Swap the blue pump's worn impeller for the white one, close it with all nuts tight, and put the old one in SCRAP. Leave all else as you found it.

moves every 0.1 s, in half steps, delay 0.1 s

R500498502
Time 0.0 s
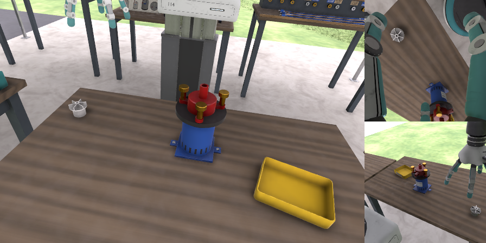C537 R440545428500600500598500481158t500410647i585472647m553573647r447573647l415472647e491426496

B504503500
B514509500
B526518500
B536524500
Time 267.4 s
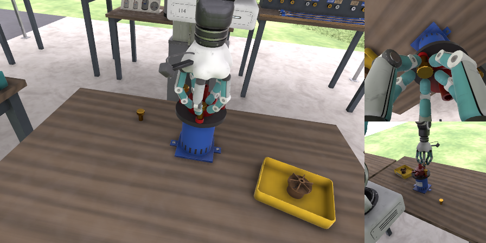C537 R516572359502599511528489595032t500477647i522493647m514520647r486519647l477492647e518447433

R498500504
hold
hold
R498498502500502500500t500502500i498501500m499498500r501499500l503501500
R498498502500504500500t500505500i495502500m497496500r503496500l506502500
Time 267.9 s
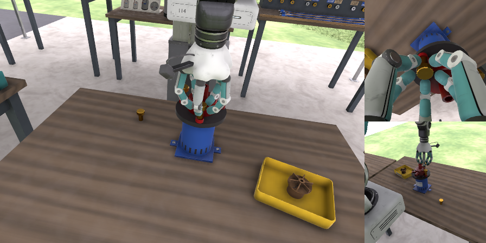C537 R516572359502599511529489595032t500477647i522493647m514519647r486519647l477492647e518447433

R498498502500504500500m497496500
R498498502500506500500t500505500i495502500m497495500r503496500l506502499
R498498502500512502500t500500499i499500500m500499500r503496500l502501499
R498498504500524504500t500505497i492502496m495493496r505493496l509503495
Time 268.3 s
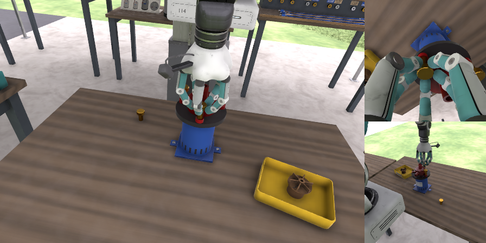C537 R516572359502599511533489594024t500481647i519494648m512516648r488517647l481494648e518447433

R500498504500556506500t500511494i484505491m490487491r509487491l517505491
R498498502500586510500t500516492i479508486m486483487r512482487l523506486
R498498502500598512500r511483488
R498498502502600512500
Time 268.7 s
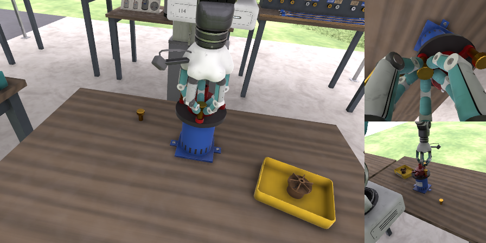C537 R516572359502599511573491568021t500482646i517493647m512514647r490516646l482495647e518447433

R498496502502602512500t500514492i480509487r510483488l521505487
R498496502502602512500r509483488
R498496504500602512500
R498496504500602512500r509483489l521504488
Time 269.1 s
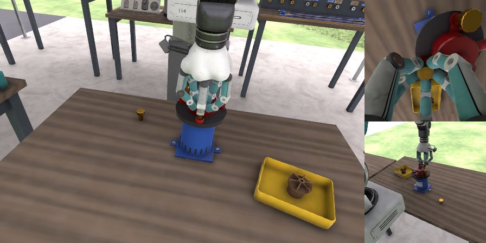C537 R516572359502599511600498498020t500482646i518493647m511514646r491515645l482495646e518447433

R498496502502602512500
R498496502504602512500
R498496504502602512500i480511486r508484490l521504488
R498496504502600512500
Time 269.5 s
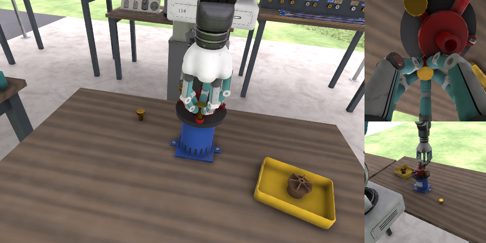C537 R516572359502599511570507429020t500481646i518493647m511514646r490515645l482494647e518447433

R498496504502600512500
R498496504504602512500m488486489l522504487
R498496504504604512500
R498496504502606512500
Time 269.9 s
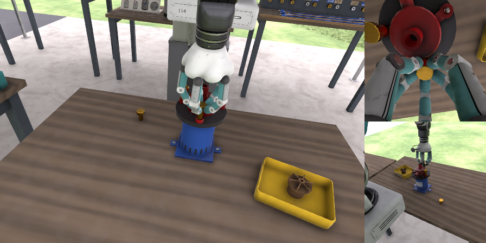C537 R516572359502599511501511401020t500481647i517494647m510514645r489514645l482493647e518447433

R498496504502606512500m490486491r509485491
R498496504504606512500
R498496504504606512500
R498496504502606512500t500516491i481508487m491485491r511485490l523506485
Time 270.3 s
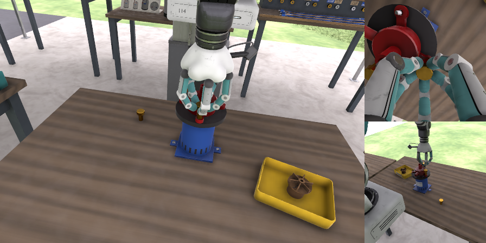C537 R516572359502599511428509431020t500481647i517495646m509515645r488514646l482493647e518447433

R498496504502606512500
R498496504504606512500
R498496504504606512500i481507488m492485491r512485489
R498496504502606512500
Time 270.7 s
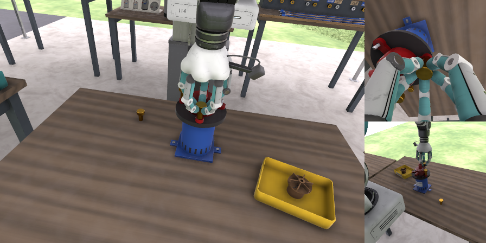C537 R516572359502599511400501503020t500482646i516495645m509515645r488514646l481493647e518447433

R498496504502606512500
R498496504502604510500
R498496504502602510500i482507489m492484491l524506485
R498496504502602512500
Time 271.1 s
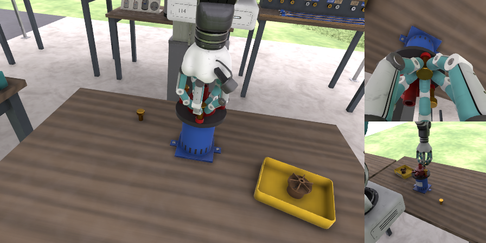C537 R516572359502599511432494573021t500482646i516495645m509515645r488515646l482493647e518447433

R500496504502602512500
R500498504502576508500
R498498504502534504500t500514492i481507488m491483489r511483488
hold
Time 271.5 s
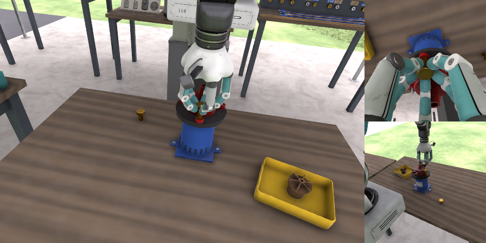C537 R516572359502599511488489599021t500482646i517495646m510516646r489515646l482494647e518447433

R498498504500500500500
hold
Rt500513493i482506489m491483490l522505487
R498496504t500506497i491503495m496492496r505492495l511503494
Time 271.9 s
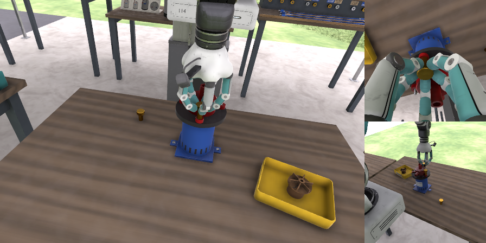C537 R516572359502599511489490599021t500482646i517495646m511515646r489515646l482494647e518447433

R498492504t500500499i500501500m500500501r500500501l501500500
R498486502502492498500t500499500i501500500m500501500r500501500l499500500
R498474502502482496500r500501500
R498476502500456494500t500500499i500500499m500501499r500501499l500500499
R498488504498422490500t500499499i501500499m501501499r499501499l499499499
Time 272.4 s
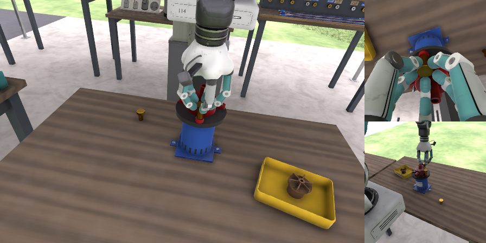C537 R516569359502599512479489597024t500480646i518494646m511516647r489516647l481494647e518445434

R500496502498400488500t500497500i504499500m503503500r497503500l496498500
R500498500498394488500t500496501l496499500
R498498500498394488500i503499501
R498498502500396488500l499500500
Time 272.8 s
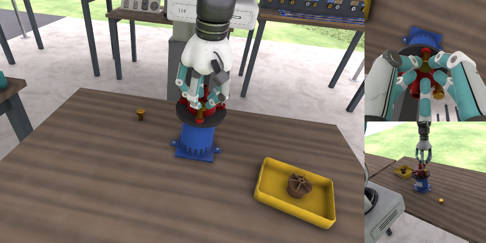C537 R516569359502599512418495557030t500477646i521493646m513519646r486519647l478493647e518445434

R498498504500396488500
R498498504497394486500
R498498502497394486500
R498498502498396488500
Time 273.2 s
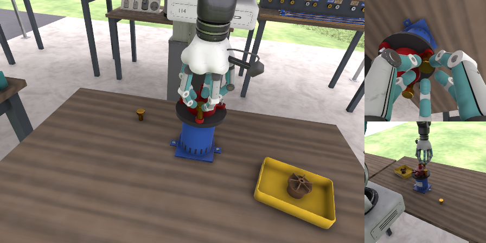C537 R516569359502599512400503492032t500476646i522493646m514519646r486520647l477493647e518446434

R498498502498396488500
R498498502497394486500
R498498502499394486500
R498498502500394488500
